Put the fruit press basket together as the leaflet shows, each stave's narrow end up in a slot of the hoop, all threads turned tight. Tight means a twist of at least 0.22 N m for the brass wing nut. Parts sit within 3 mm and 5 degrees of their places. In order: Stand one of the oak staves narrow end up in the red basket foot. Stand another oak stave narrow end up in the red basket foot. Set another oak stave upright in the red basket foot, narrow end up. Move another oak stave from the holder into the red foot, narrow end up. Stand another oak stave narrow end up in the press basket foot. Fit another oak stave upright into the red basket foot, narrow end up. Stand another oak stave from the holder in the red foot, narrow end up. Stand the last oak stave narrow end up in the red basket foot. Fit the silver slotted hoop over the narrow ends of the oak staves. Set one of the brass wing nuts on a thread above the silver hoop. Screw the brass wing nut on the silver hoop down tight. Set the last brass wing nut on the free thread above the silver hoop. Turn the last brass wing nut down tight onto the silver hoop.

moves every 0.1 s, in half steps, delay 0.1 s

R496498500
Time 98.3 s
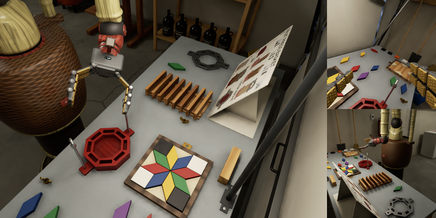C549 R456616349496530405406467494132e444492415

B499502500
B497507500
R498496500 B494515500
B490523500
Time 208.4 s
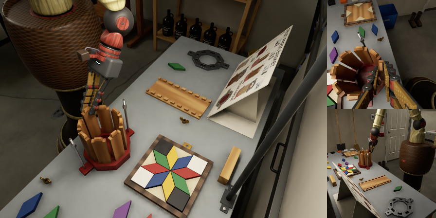C549 R443636367463582456424500565011e439483426

R500508502
hold
R498498502500500500500
hold
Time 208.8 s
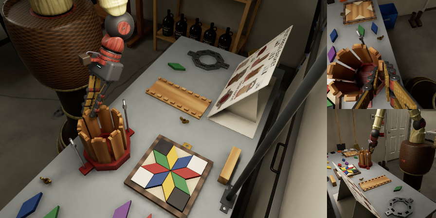C549 R443638367463582456424500565011e440484426

hold
R498498502500500500510
R498498502500500500508
hold
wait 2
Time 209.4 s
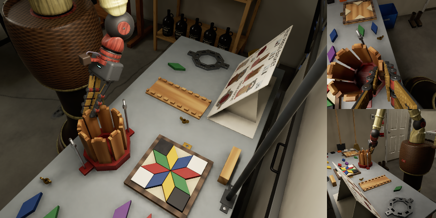C549 R443638367463582457424500565020e440484426

hold
hold
R500488500
R500478502
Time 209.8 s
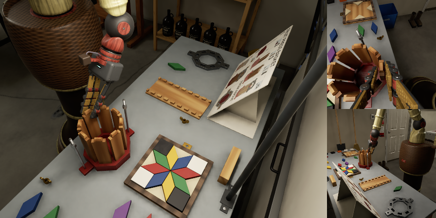C549 R443638367463582457424500565020e440484426

R498460502
R500446504
R510446512504496500500
R523456529508490502500
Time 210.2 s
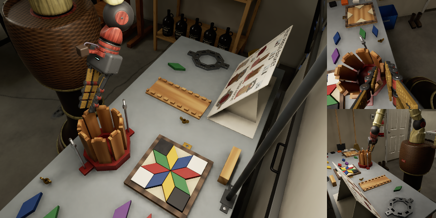C549 R444630367463582456424500565020e437479429

R548478550514482505500
R569496571518474507500
R583510585522470507500
R589514591524466507500
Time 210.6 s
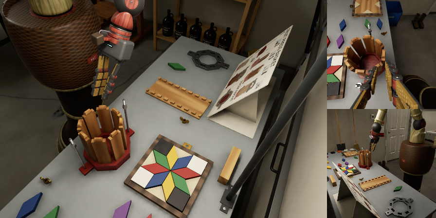C549 R457627380467586461414490550020e440475439

R589516591524464505500
R589516591524464503500
R587516589524464503500
R587518589524464503500
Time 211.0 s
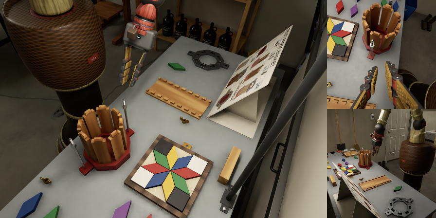C549 R476630399472590467405480524020e448476447

R587520589524464501500
R589520587522464499526
R587524587522462499500
R587526587522462499500
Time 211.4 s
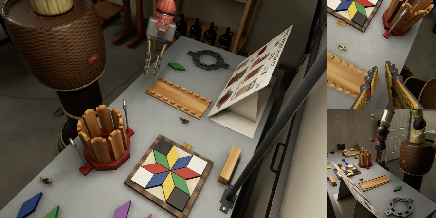C549 R494635418478594474403477496020e457480455

R585530587520462499500
R585532587518462497500
R585536585518460497500
R585538585518460497500
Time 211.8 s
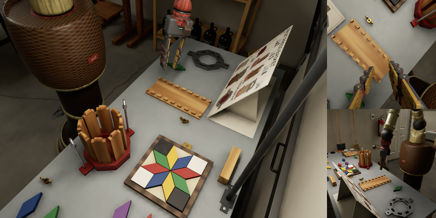C549 R510641434484597480407478470042e463484461

R585540583518460495500
R585540585518460493500
R583540585516460493500
R583540583516462493500
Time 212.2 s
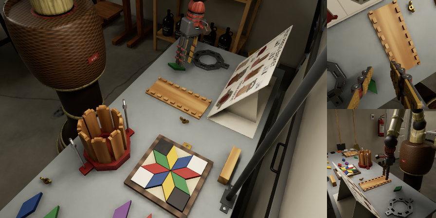C549 R530650454491599489421486440046e475495470

R583540583514462493500
R581540581514462491500
R569534573512466490500
R556528558510472492500
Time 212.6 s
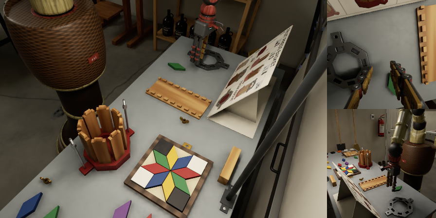C549 R546659471497600497439496421046e483506476

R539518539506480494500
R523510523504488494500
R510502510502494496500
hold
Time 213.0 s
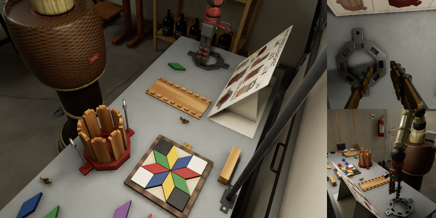C549 R552662477500600499448499415046e485510479

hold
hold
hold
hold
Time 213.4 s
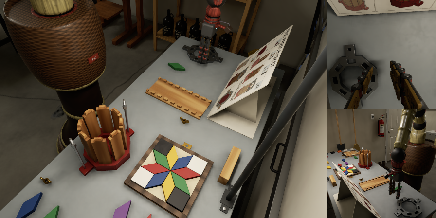C549 R552662477500600500448500415046e485511479

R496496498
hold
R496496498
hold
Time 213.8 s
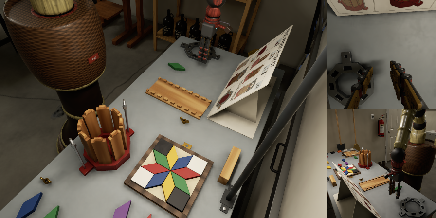C549 R552662477500600500448500415046e485510479

hold
R492496510500508500500
R483496521500518500500
R472496543500532500500
R464496559500544500500
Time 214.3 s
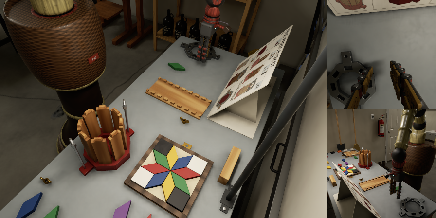C549 R550662480500600500441500419046e484509482

R461496571500552500500
R459496571500556500500
R462498567502554500500
R464498561502548500500
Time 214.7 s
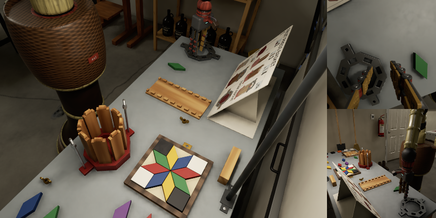C549 R543662494500600499415500447046e482506490

R468498551502542500500
R474496543500534500500
R479498529500524500500
R489496518500514500500
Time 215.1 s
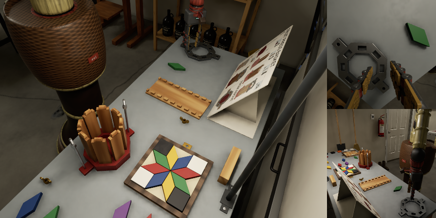C549 R537663504500600500404500470046e480504495

hold
R496496502
R496496500502500500500
hold
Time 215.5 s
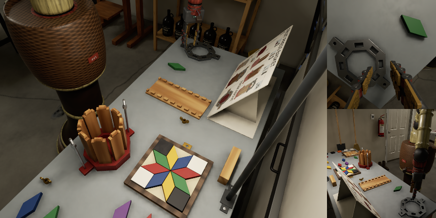C549 R536663506500600499403500477046e480504497

hold
R498500498
R500508498
R500518498
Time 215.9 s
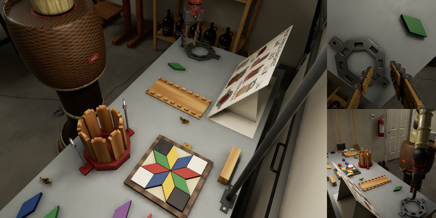C549 R536663506500600500403500477046e480504497

R500524498
R500528498
R498530498
R498526498
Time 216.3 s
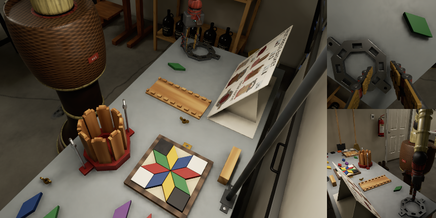C549 R537669506500600500403500477046e483510497

R498522498
R498514500
R496508500
hold
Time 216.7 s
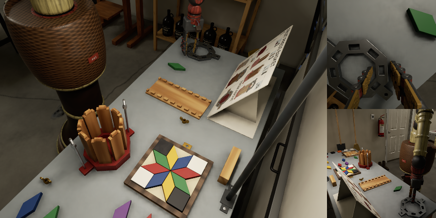C549 R537674505500600500403500477046e484513497

hold
R498496500500498500460
R498498500500498500460
R498498500500500500460
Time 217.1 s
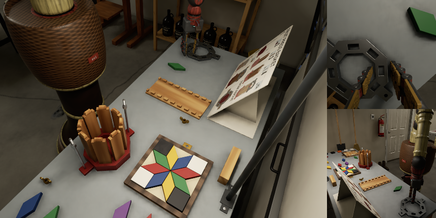C549 R537674506500600500403500476046e485513497

hold
hold
R496498500500500498460
R498498500500500498490
